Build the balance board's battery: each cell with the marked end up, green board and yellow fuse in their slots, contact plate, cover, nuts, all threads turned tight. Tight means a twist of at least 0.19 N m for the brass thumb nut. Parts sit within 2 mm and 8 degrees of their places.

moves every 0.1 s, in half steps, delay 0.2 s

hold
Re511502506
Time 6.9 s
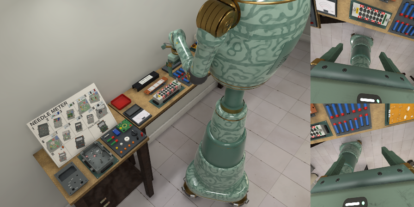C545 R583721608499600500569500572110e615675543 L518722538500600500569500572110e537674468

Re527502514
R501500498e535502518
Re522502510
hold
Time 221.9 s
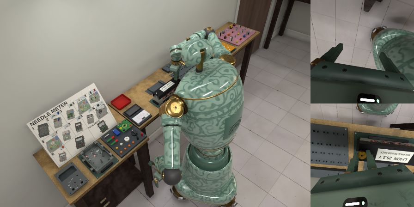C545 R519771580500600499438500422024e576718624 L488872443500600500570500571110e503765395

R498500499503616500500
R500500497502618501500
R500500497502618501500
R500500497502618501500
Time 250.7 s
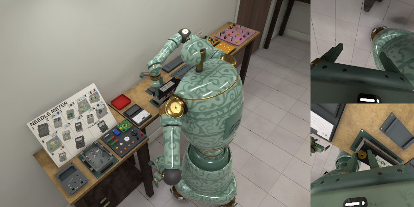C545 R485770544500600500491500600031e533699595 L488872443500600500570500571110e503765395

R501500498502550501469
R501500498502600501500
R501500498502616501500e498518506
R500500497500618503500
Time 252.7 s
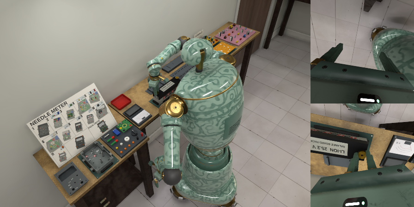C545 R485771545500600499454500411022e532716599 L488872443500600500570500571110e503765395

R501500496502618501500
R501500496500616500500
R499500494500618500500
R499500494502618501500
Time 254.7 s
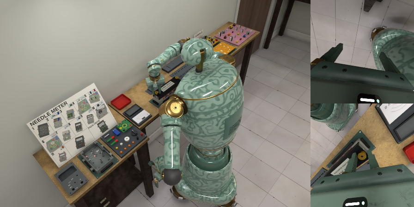C545 R485771544501600500411500453031e531720599 L488872443500600500570500571110e503765395

R501498498500382500500
R501498498498384499500
R501500498498382499500
R500500500498382499500e501480496
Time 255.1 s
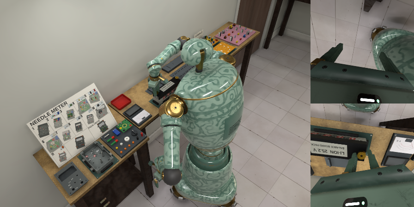C545 R485771544500600500470500405031e532715598 L488872443500600500570500571110e503765395

R501498498498382499500
R501498498498382499500
R503500500500382497500
R502500501500382497500e501488498
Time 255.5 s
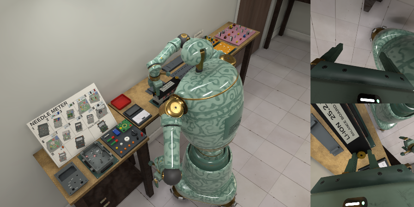C545 R485771544500600500555500416031e532710598 L488872443500600500570500571110e503765395

R500498500498382499500
R502498501498382499500
R502498501498380499500
R503498500498382499500
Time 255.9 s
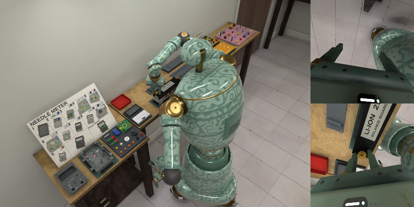C545 R485771544500600500600500491031e532706597 L488872443500600500570500571110e503765395

R502498501498384499500
R502500501500384497500
R500500500500380497500
R500500500498382499500
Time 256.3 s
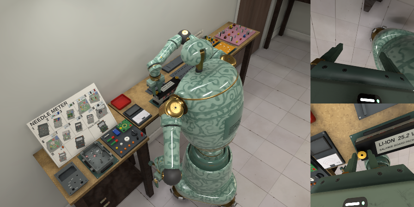C545 R485771544500600500570500572031e533702596 L488872443500600500570500571110e503765395

R502498501498392499500
R502498501500432500500
R500500500500476500500
hold
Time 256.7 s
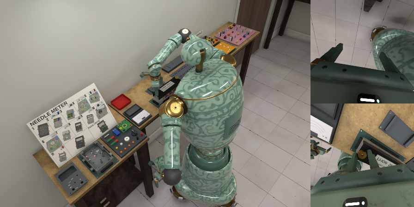C545 R485771544500600500492500600031e533699595 L488872443500600500570500571110e503765395

hold
R501498498500550500469
R501498498502600501500e499512504
R501500498502618501500
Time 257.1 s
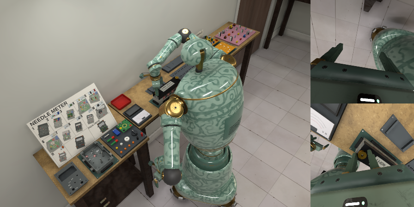C545 R485771544500600500495500600031e533699595 L488872443500600500570500571110e503765395

R501500498502618501500
R501500498502618501500
R500500497502618501500
R500500497502618501500
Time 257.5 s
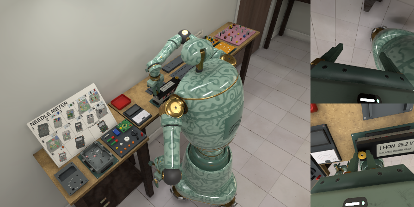C545 R485771544500600500574500568023e533702596 L488872443500600500570500571110e503765395

R500500497502618501500
R500500497500618503500e498522506
R500500497500618503500
R501500498502616501500
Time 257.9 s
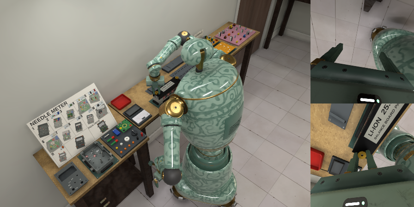C545 R485771544500600500599500485023e533704596 L488872443500600500570500571110e503765395

R501500498502618501500
R501500498500620503500
R501500498500618503500
R501500498502616501500e497528503
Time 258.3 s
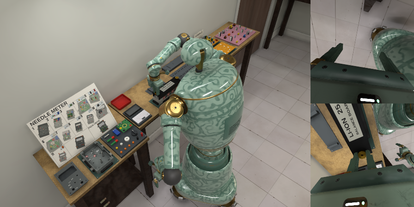C545 R484771544501600500550500413022e532709597 L488872443500600500570500571110e503765395

R503500497502618501500
R503500497502620501500
R501500496502618501500
R501500496502618501500
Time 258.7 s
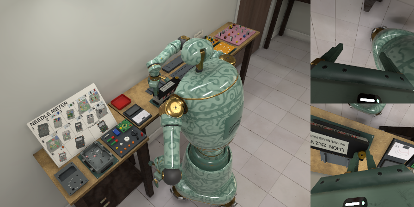C545 R484771545500600500464500407022e532714599 L488872443500600500570500571110e503765395

R501500496502616501500
R501500496502616501500e496534499
R502500494502618501500
R501500493502618501500
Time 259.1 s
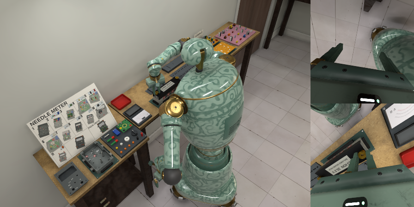C545 R485771545500600500405500469022e532720599 L488872443500600500570500571110e503765395

R501500493500618500500
R501500493499618502500
R501500493500610503500
R499500494499566502500
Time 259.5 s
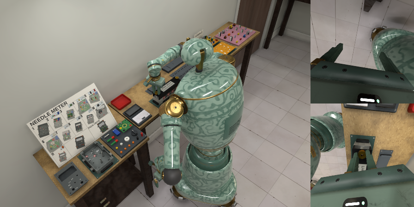C545 R485771545501600501417500556022e531726599 L488872443500600500570500571110e503765395

R499498494499524502500
hold
hold
R499498494499452502510
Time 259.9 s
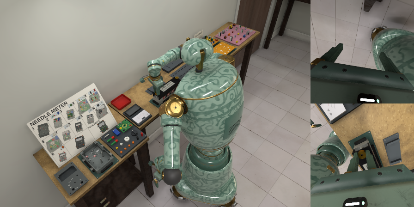C545 R485771545501600500447500585022e531730598 L488872443500600500570500571110e503765395

R498498496497408500509e502482501
R498500499498392499500
R500500500498392499500
R500500500498392499500
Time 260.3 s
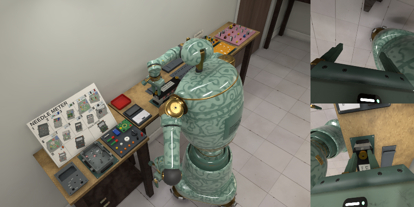C545 R485771544500600500411500545031e531727598 L488872443500600500570500571110e503765395

R500498500498392499500
R500498500498392499500
R500498500500394500500
R500500500500392500500e500480500
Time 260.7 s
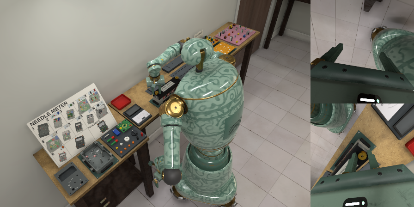C545 R485771544501600500403501475031e531722599 L488872443500600500570500571110e503765395

R500500500498392499500
R500498500498392499500
R501498498498394499500
R501498498498394499500
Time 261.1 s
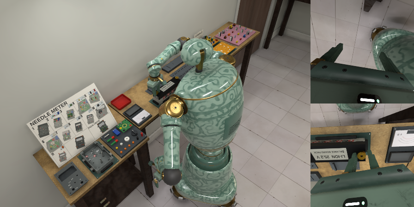C545 R484771544500600500453500412031e532716599 L488872443500600500570500571110e503765395

R500500500498392499500
R500500500498392499500
R501498498498392499500
R501498498498392499500
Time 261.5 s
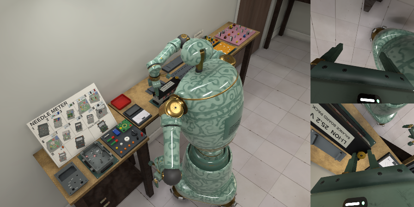C545 R485771544500600500541500409031e532710598 L488872443500600500570500571110e503765395

R503500500500400500500e501492498
R502498501500438500500
R500498500500478500500
hold
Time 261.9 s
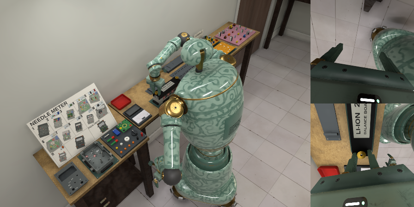C545 R485771544500600500588500452031e532707597 L488872443500600500570500571110e503765395

hold
R502500501500546500469
R500500500500592500500
R501500498500608500500
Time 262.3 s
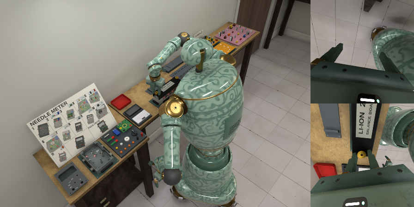C545 R484771544500600500583500444024e532708597 L488872443500600500570500571110e503765395

R501500498502608501500
R501500498502608501500
R501500498502610501500
R503500497502610501500
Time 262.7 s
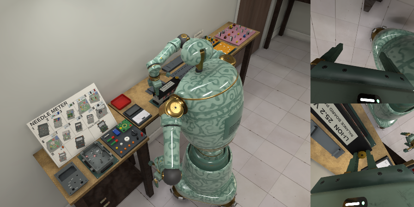C545 R484771544501600500527500404024e532710598 L488872443500600500570500571110e503765395

R503500497503610503500
R503500497502608501500
R503500497502608501500e497532500
R501500496502610501500
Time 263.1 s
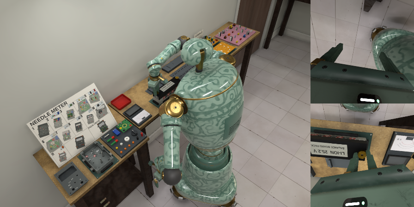C545 R484771545500600500440500420024e532716599 L488872443500600500570500571110e503765395

R502500494500608500500
R502500494500608500500
R501500493500610500500
R501500493499608502500
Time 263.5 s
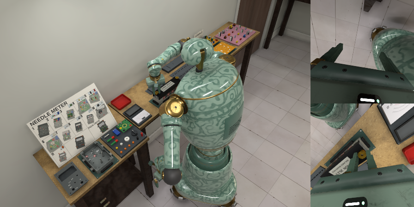C545 R485771545500600501400500490024e532722599 L488872443500600500570500571110e503765395

R501500493499608502500
R501500493499610502500
R501498493499604502500
R501498496500564500500
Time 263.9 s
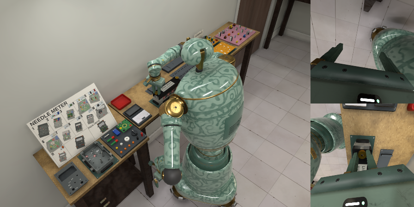C545 R485771545500600500425500566024e531728598 L488872443500600500570500571110e503765395

hold
hold
hold
R504500498498456499510
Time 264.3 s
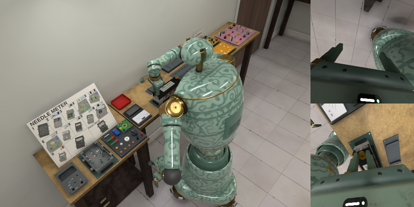C545 R485771545500600500445500584022e531730598 L488872443500600500570500571110e503765395

R504500498498412499509e502482504
R500498500498396499500
R499500502498394499500
R500500500498392499500
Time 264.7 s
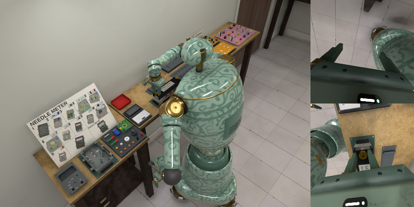C545 R485771544500600500411500545031e531726598 L488872443500600500570500571110e503765395

R501498498498400499500
R500498500500438500500
hold
R500500500500498500500
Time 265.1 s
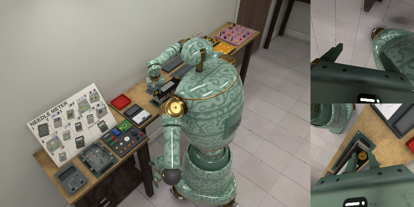C545 R485771544500600500402500482031e531721599 L488872443500600500570500571110e503765395

hold
R501498498500500500469
hold
hold
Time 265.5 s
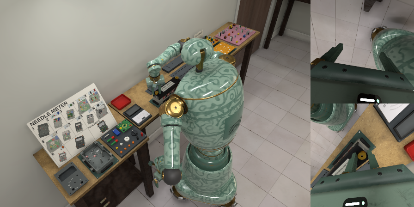C545 R485771545501600500402501478024e532721599 L488872443500600500570500571110e503765395

hold
R500498500500508500500
R501498498500546503500
R501498498500586503500
R501498498500604500500e497534497
